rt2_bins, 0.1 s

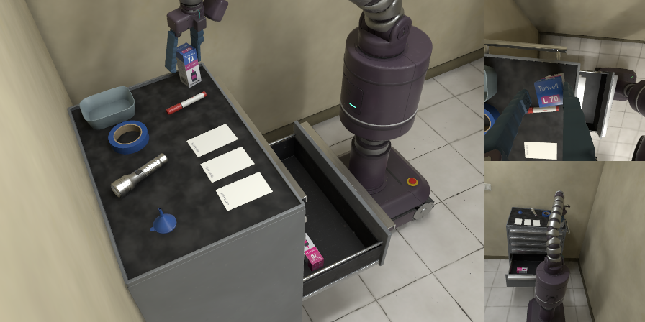R 660 -119 1049, 5 -17 -98, -97 -25 0, 80. Camera 988 1085 1910, -23 -63 -74, -90 42 -8

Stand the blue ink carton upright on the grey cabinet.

0 126 131 129 128 128 128 79
